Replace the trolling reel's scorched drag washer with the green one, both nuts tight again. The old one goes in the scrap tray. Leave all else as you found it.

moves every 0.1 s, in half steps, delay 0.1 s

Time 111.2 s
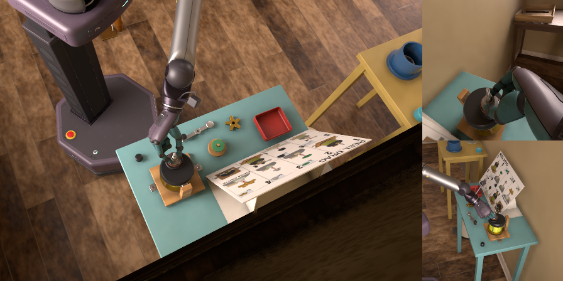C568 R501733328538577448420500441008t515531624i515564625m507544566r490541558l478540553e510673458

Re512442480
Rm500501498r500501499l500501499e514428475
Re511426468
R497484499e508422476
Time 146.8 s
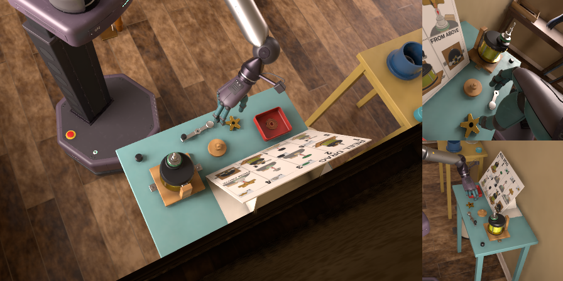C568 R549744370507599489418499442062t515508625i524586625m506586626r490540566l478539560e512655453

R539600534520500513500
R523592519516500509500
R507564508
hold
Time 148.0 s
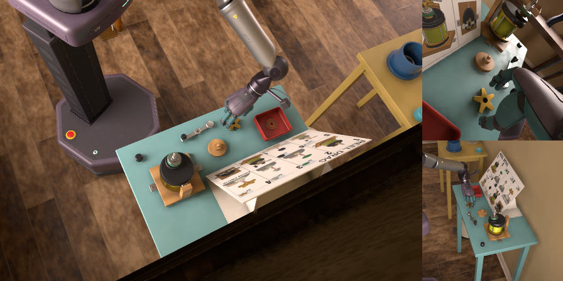C568 R553764374500600500419500442062t515508625i524586625m506586626r490540566l478539560e515669442

R497530499e501530491
Re500522496
hold
Rt500504500i500494500m500494500
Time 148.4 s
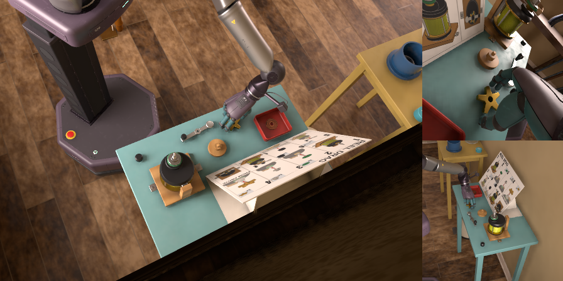C568 R553768374500600500419500442062t515508625i524586625m506586626r490540566l478539560e515672441

Rt500510500i500488500m500488500
Ri500488500m500488500
Rt500510500i500495500m500494500
Rt500503499i500499500m500498499l501500499
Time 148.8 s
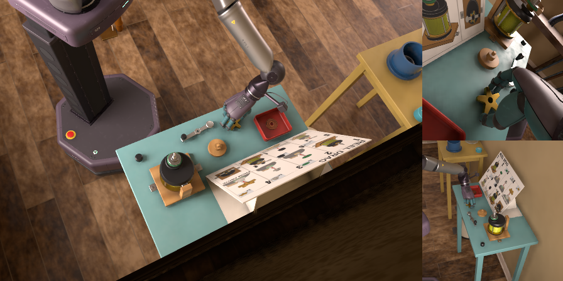C568 R553768374500600500419500442048t515513625i524577626m507577626r490540566l478539560e515672441

Rt501512498i500496499m500495498r500500498l501501498
Rt502519497i499491499m499491497r500500497l501500497
Rt502521496i499490498m499490497
Rt501522496i499487498m499488497r500500497l501500497
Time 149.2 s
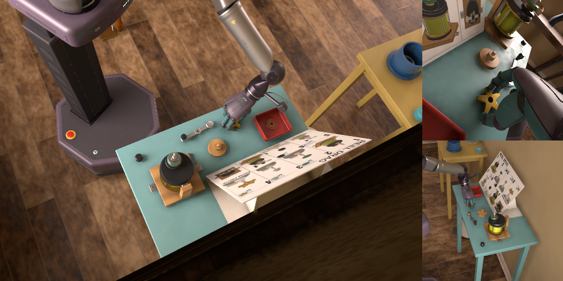C568 R553768374500600500419500442046t515515624i523577625m507576625r490540564l479539557e515672441

Rt501522496r500500497
Ri500488498m499488497l501500498
Rr500500497l500500498
hold
Rr500501497l500500498
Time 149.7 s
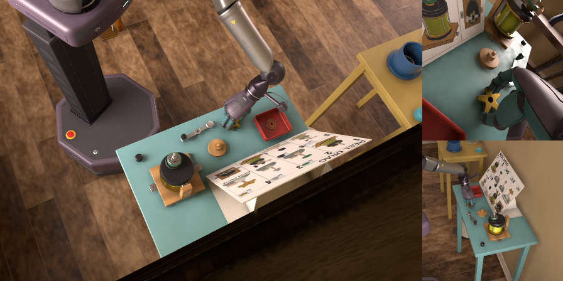C568 R553768374500600500419500442045t515515624i523576625m507576625r490540559l479539554e515672441

hold
R497494499r500501498l500501498
R496478500
R495454498
R488424492500504500500r499501499l500501499
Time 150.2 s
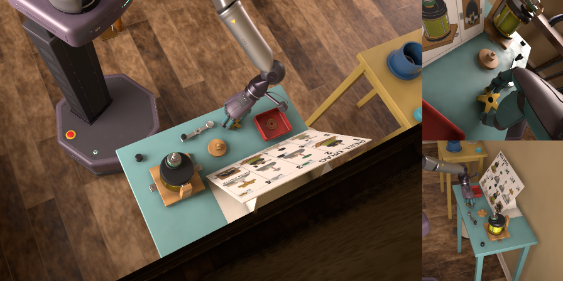C568 R553766374500600500419500442045t515515624i523576625m507576625r490541557l479540552e515670442

R477402481500508500500
R460392464501512502500
R444392451503512501500r500502499l500501500
R428398438503512501500
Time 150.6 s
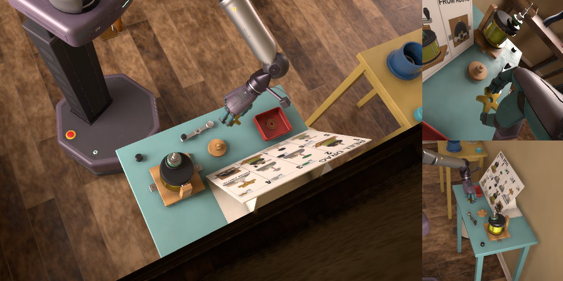C568 R549750369500600500416500446045t515515624i523576625m507576625r490542556l478541551e515659444

R421404430500512500500e496436491
R414412424500514500500
R413416422500514500500
R413418421500514500500
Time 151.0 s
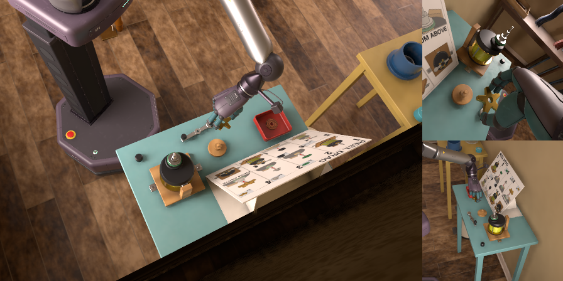C568 R536736358500600500412500452045t515515624i523576625m507576625r490543556l478542551e514648441

R412418423500514500500
R411418421498514501500t500522495i501489498
R411420421498512501500
R407424418500512500500
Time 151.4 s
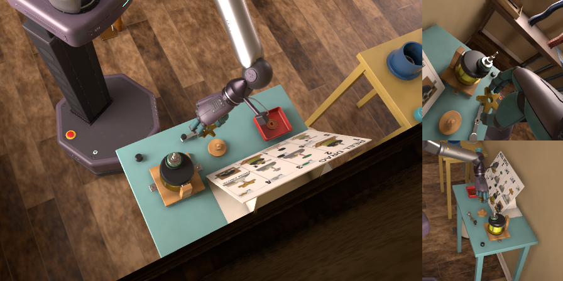C568 R523723346500600500409500459045t514515624i523575625m507576625r490543556l478542551e513639435

R407432418500512500500e493468449
R407452418500512500500
R414476424500512500500
R432506441500510500500
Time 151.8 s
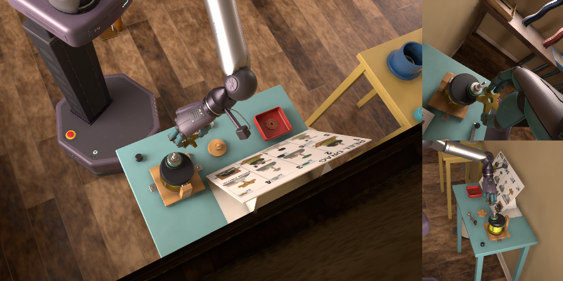C568 R509714333500600500407500464045t514515624i523575625m507576625r490543556l478542551e511635427

R454528460500508500500
R475530480
hold
R494506496t502523496
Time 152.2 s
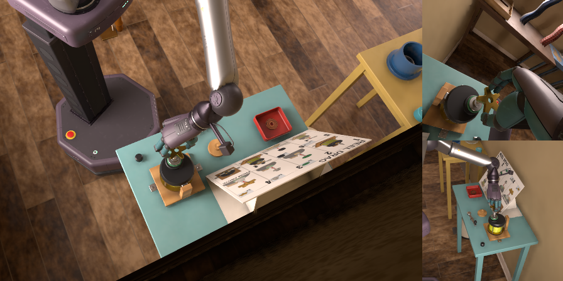C568 R503718328500600500405500468045t514515624i523575625m507576625r490543556l478542551e512637422

hold
hold
hold
R496512500
R496524500
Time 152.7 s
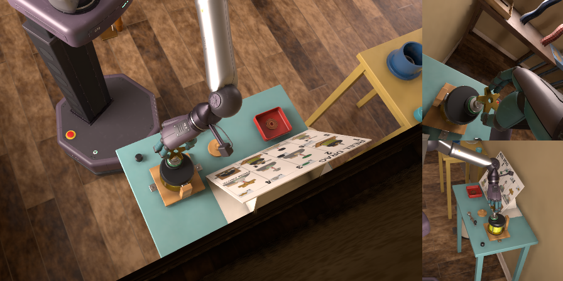C568 R503719328500600500405500468045t514515624i523575625m507576625r490543556l478542551e512637421

R495532498
R495532498
R496528500t503523496
R496522500
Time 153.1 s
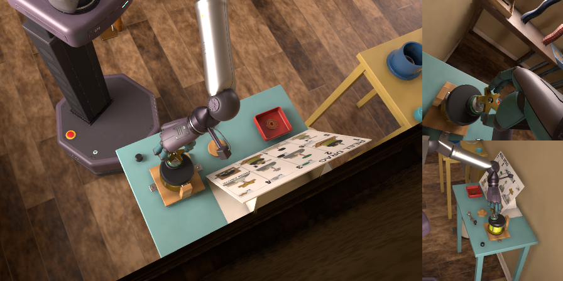C568 R503724327500600500405500468046t514515624i523575625m507576625r490543556l478542551e513639420

hold
R497506499
hold
hold
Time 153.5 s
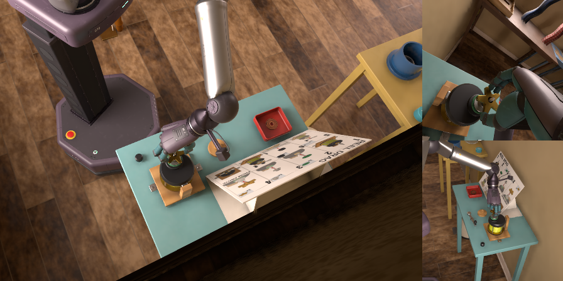C568 R502726327500600500405500468046t515515624i523575625m507576625r490543556l478542551e513640420

hold
R498510501
R498518501500508500500
R497520499500546500500
R497512497500590500500
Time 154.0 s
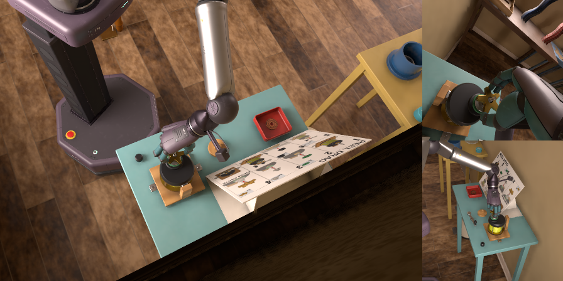C568 R502728328500600500404500474045t515515624i523575625m507576625r490543556l478542551e513642418

R496506495500624500500
R497502497500642500500e475538366
R495502498502648499500
R495500498502644499500t503517497i500492499m499491498
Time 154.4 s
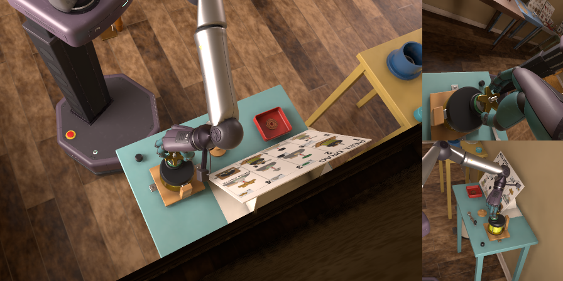C568 R502728327500600499410500543045t514515624i523575625m507576625r490543556l478542551e510648400

R495500498504608499500t501506500i500497500m499497500
R495500498504564499500t500499500i500501500m500501500
R497500499501530497500t500497500i500503500m500503500
Rt500495500i500505500m500505500
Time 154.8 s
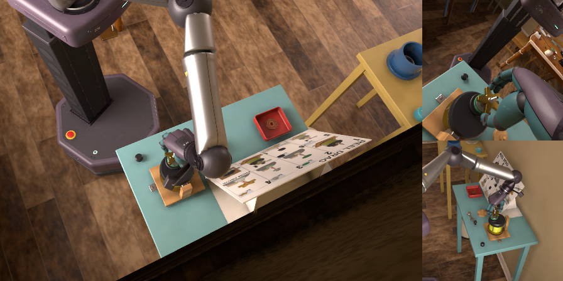C568 R502728327499600500439500579049t514513624i523577625m507578625r490543556l478542551e506649389

Rt501492500i500510500m499509500r500498504l501498503
Rt501495500i500508500m499509500r500499503l500499503
R496498501500500500500t501498500i500505500m499505500r500498507l501498505
Rm500501500r500500504l500499503
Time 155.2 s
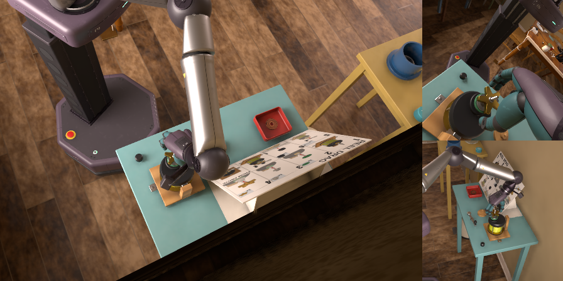C568 R502729327500600500440500580065t515507624i523586625m506587625r490542560l478540554e505648388

R499500503m500499500r500500504l500500502e503510503
R510502515m500499500r500500502l500500502
R518506529m500499500r500500502
R513504538r500500502
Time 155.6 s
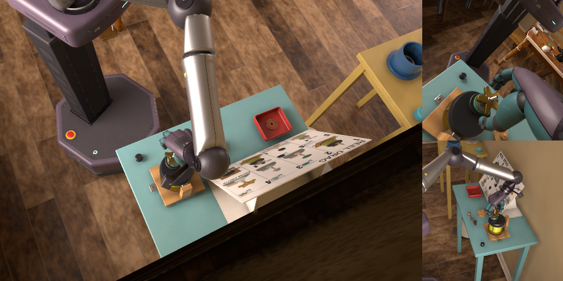C568 R503729329500600500440500580064t515507624i523586625m506587625r490541564l478540557e506649390

R498502533r500500502l501500501
R480500510500496500500r500499501l501500501
R467500483500490500500r500499501
R444500468500484500500l500499501
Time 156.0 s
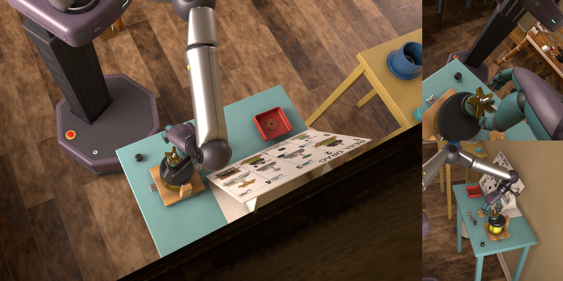C568 R502729331500600500439500579064t514507624i523586625m506586625r490541566l479540559e508648393

R424500472500478500500
R415500497500476500500t502501500
R421500529500474500500t503501500e516486545
R447500557500474500500t503503500e524484570
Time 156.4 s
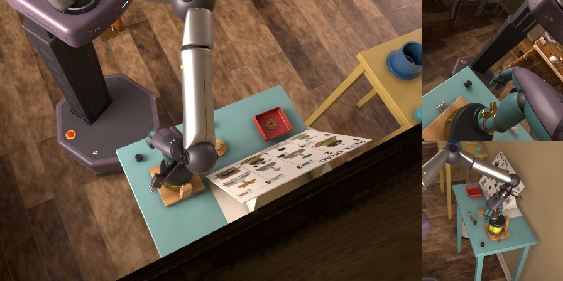C568 R491730329500600500429500571066t515505624i523586625m506586625r490540566l478539559e508646394

R481498572500474500500
R521498565501474502500t500504500
R551500547501474502500t498504500
R568500510500474500500
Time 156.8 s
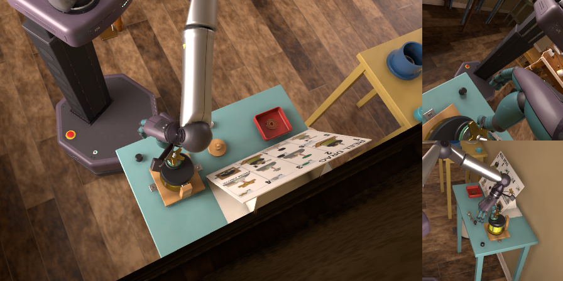C568 R491729339500600500420500560061t518510624i523586625m506586625r490540566l478539559e511644406

R570500475500474500500t496500500
R549500440500474500500t497497500
R518502420500474500500t498496501
R478502416500474500500t500495501
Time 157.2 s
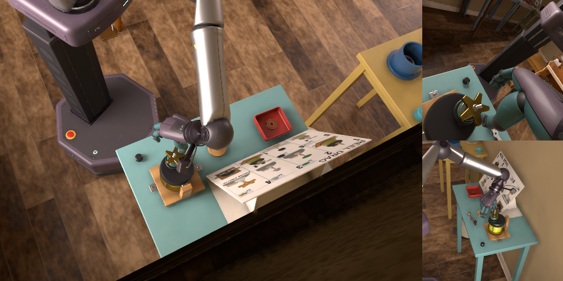C568 R500730333500600500412500548060t513511624i523586625m506586625r490540566l478539559e511647403

R444500430500474500500t501495500e490514465
R423500464500474500500t503497500e499500496
R416498499500474500500e507490528
R433498537499474498500t503503500
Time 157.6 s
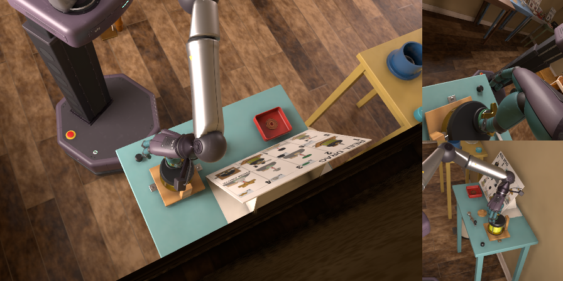C568 R490730325500600501406500535068t514503624i523586625m506586625r490540566l478539559e510647400

R457498560498474501500t502504500
R499500567498474501500t500505500
R533500562498474501500t499505500
R563500533500474500500t497503500
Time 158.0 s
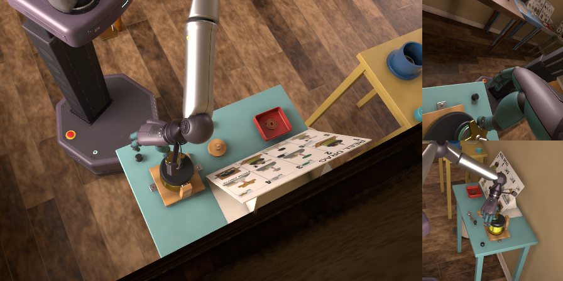C568 R487730334500600500402500521062t518509625i523586625m506586625r490540566l478539559e513644412

R575500500500474500500
R568500460500474500500t497498500
R546502432500474500500t498496500
R510502416500474500500t500495500
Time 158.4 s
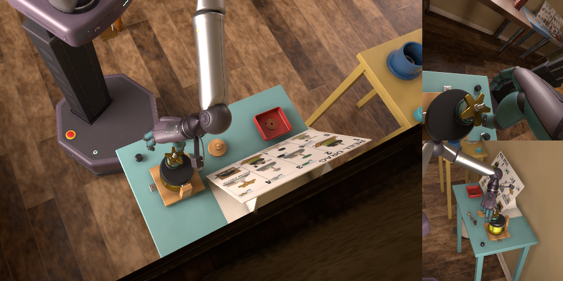C568 R498730331500600500400500507060t513511624i523586625m506586625r490540566l478539559e513645413

R471500417500474500500
R440500440500474500500t503497500e494502474
R422498471500474500500t503500500e497490499
R425498512500476500500t503502500e502478532
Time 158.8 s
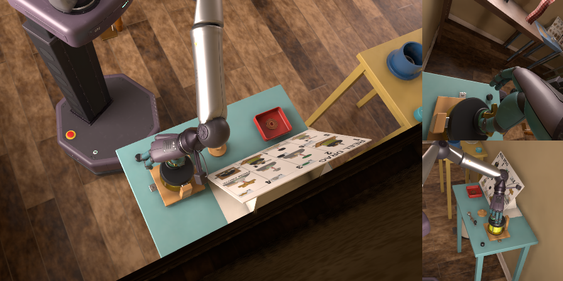C568 R492731320500600500400500493068t515503624i523586625m506586625r490540566l478539559e512646407

R442500544500474500500t502504500e505472556
R476500565500474500500t500505500e506472575
R511500571500474500500e506480581
R547500554500474500500t496502500
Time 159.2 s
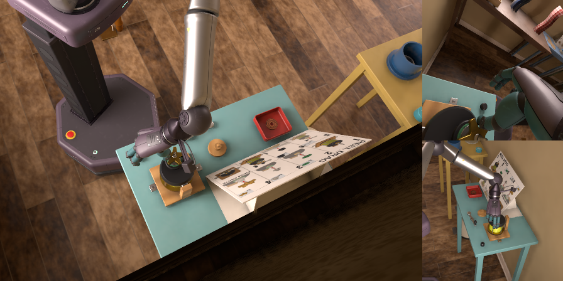C568 R486730328500600500402500479062t518510624i523586625m506586625r490540566l478539559e513641417

R571502528500476500500
R572502497500482500500t497498500
R558502479t498496500
R543500483t500496500
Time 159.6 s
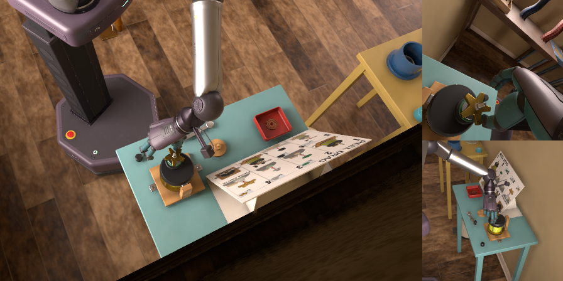C568 R497731330500600500405500468061t513510624i523586625m506586625r490540566l478539559e513642421

R529498497t501496500
R519498505t502497500
R509498507t502498500
Rt501500500
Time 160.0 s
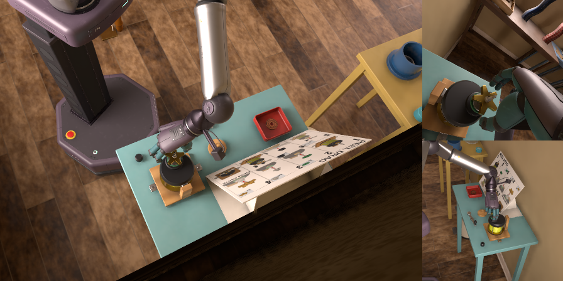C568 R501731330500600500405500468065t514507624i523586625m506586625r490540566l478539559e514643421

Rt501501500
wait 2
R503494492500496500500
R507490484500494500500t500507500i500494500m500494500
R507490484t500513500i500488500m500488500
